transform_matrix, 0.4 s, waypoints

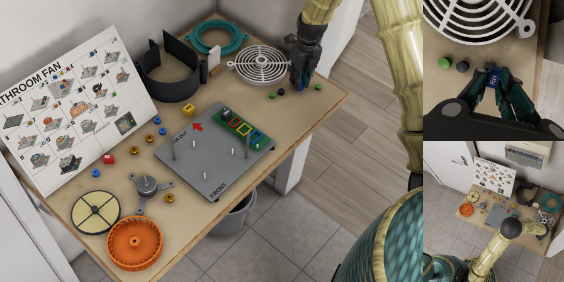R 520 -649 895, 1 0 -100, -61 -79 -1, 19. Base. Camera 242 423 2008, 29 -52 -80, -87 -49 0
matrix: 0.792 -0.610 0.008 0.520 -0.610 -0.792 0.002 -0.649 0.005 -0.007 -1.000 0.895; gripper: 0.019
base: 0.000 0.000 0.000

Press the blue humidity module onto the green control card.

matrix: 0.787 -0.617 0.008 0.520 -0.617 -0.787 0.003 -0.648 0.004 -0.007 -1.000 0.906; gripper: 0.000
